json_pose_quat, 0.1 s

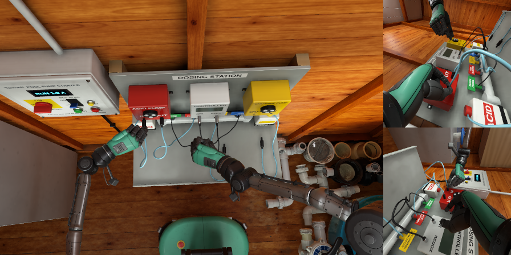R 521 26 259, 77 0 -64, 0 100 0, 11, tips 15 29 124, 15 65 125, 7 44 74, -10 40 66, -22 39 60. L 589 238 199, 73 -39 -56, 0 82 -57, 0, tips 15 -40 124, 16 -57 125, 7 -44 65, -10 -43 57, -22 -41 52. Camera 333 77 1156, 26 -2 -97, -4 -100 1
{"right": {"position": [0.521, 0.026, 0.259], "rotation": [0.422, 0.001, 0.906, 0.001], "gripper": 0.011, "thumb": [0.015, 0.029, 0.124], "index": [0.015, 0.065, 0.125], "middle": [0.007, 0.044, 0.074], "ring": [-0.010, 0.040, 0.066], "little": [-0.022, 0.039, 0.060]}, "left": {"position": [0.589, 0.238, 0.199], "rotation": [0.379, -0.120, 0.876, -0.275], "gripper": 0.000, "thumb": [0.015, -0.040, 0.124], "index": [0.016, -0.057, 0.125], "middle": [0.007, -0.044, 0.065], "ring": [-0.010, -0.043, 0.057], "little": [-0.022, -0.041, 0.052]}}

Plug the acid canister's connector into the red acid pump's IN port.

{"right": {"position": [0.522, 0.026, 0.259], "thumb": [0.015, 0.028, 0.124], "index": [0.015, 0.064, 0.125], "little": [-0.021, 0.039, 0.059]}, "left": {"position": [0.596, 0.240, 0.199], "rotation": [0.379, -0.120, 0.876, -0.274], "thumb": [0.016, -0.052, 0.120], "index": [0.018, -0.046, 0.121], "middle": [0.007, -0.045, 0.063], "little": [-0.022, -0.042, 0.051]}}
